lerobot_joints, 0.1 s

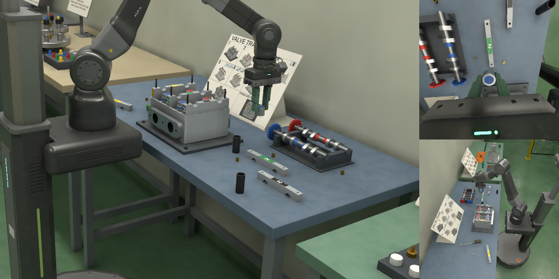R joints 30 39 83 0 58 61, 470 -313 174, 0 0 -100, -100 2 0, 29. Torso joints 545. Base. Camera -647 -1530 695, 57 74 -36, 81 -59 5
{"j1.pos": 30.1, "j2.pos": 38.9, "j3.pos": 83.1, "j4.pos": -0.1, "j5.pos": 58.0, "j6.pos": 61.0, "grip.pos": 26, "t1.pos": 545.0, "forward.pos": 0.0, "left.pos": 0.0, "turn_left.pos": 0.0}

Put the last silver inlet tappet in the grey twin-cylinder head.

{"j1.pos": 25.6, "j2.pos": 33.7, "j3.pos": 89.7, "j4.pos": 0.2, "j5.pos": 56.7, "j6.pos": 65.3, "grip.pos": 17, "t1.pos": 545.0, "forward.pos": 0.1, "left.pos": 0.2, "turn_left.pos": 0.0}
